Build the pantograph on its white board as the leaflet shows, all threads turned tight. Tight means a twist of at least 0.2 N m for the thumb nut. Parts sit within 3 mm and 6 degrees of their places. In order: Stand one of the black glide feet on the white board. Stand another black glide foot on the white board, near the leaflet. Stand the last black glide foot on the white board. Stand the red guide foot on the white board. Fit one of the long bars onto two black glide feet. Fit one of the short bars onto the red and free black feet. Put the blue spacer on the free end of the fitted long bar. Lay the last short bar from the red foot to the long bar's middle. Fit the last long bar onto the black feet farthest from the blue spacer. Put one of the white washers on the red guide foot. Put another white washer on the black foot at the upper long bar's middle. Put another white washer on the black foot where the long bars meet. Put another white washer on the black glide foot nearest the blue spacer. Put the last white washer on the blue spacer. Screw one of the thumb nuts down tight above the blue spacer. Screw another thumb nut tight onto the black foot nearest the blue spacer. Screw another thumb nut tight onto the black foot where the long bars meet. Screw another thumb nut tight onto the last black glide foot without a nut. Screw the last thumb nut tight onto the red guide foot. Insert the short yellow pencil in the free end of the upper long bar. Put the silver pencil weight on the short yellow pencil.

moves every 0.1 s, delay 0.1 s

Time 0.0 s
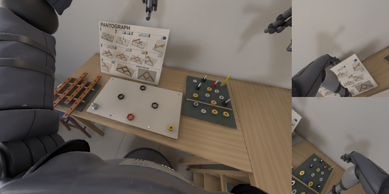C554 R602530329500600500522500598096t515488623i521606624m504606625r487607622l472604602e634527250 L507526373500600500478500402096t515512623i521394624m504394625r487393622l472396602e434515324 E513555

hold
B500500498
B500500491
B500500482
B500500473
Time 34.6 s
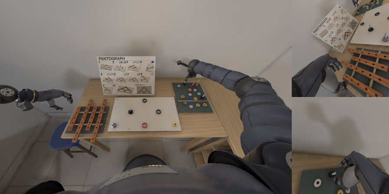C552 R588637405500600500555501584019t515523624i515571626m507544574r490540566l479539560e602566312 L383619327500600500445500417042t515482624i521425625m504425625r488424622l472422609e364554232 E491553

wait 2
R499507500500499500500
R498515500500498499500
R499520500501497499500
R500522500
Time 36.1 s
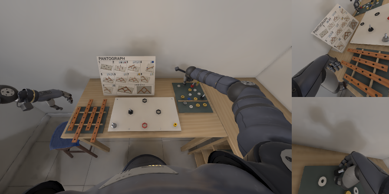C552 R588649406501600500552500586017t515524624i515569626m507544574r490540566l479539560e598572312 L383619327500600500445500417042t515482624i521425625m504425625r488424622l472422609e364554232 E491553

Rt501506499i501493499m499500499r500500499l500500499
Rt501512496i502487496m500500497r500500497l501501498
Rt502519493i503480492l501500497
Rt502521493i503480492m500500497r500500497l501501497
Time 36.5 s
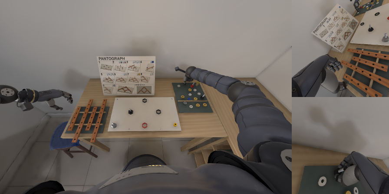C552 R588649406501600500552500586008t515530624i516562626m506544573r490540564l479539558e598572312 L383619327500600500445500417042t515482624i521425625m504425625r488424622l472422609e364554232 E491553

Rt502521493i503479492m500500497r500500497
Rm500500497r500500497l501500498
Rm500500497r500500497l500500498
Rm500500497r500500497l500500498
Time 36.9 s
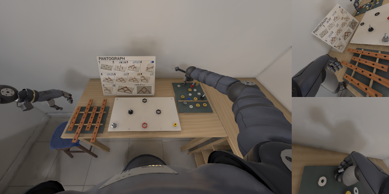C552 R588649406501600500552500586007t515531624i515561625m507544568r490540560l479540555e598572312 L383619327500600500445500417042t515482624i521425625m504425625r488424622l472422609e364554232 E491553

hold
R500496500m500500497r500501497l500501498
R500490499e504492500
R499479499m500500497l500501498e508486499
R495471497
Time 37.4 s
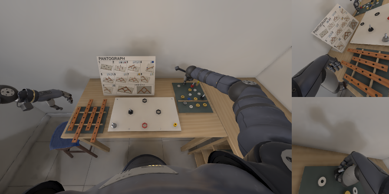C552 R587646405501600500552500586007t515531624i515561625m507544565r490541557l479541552e600569312 L383619327500600500445500417042t515482624i521425625m504425625r488424622l472422609e364555232 E491553

R482469490m500501498r499501499l500501499
R468472483
R458482478
R454493476500499500500e498498502
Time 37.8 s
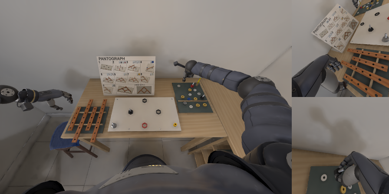C552 R577633400501600501552499586008t515531624i515561625m507545563r490542556l478542551e604564311 L383619327500600500445500417042t515482624i521425625m504425625r488424622l472422609e363555232 E491553

R453499475e494498505
R453500476
R453499476
R452499475499499501500
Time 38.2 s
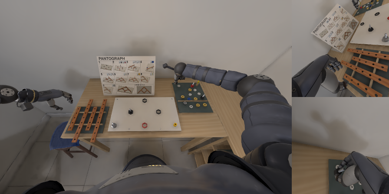C552 R557632389501600501551499586008t515531624i515561625m507545563r490542556l478542551e600565313 L383619327500600500445500417042t515482624i521425625m504425625r488424622l472422609e364554232 E491553

R453500475
R453500475e478503511
R453500475e475503512
R453500475500499500500e473505511
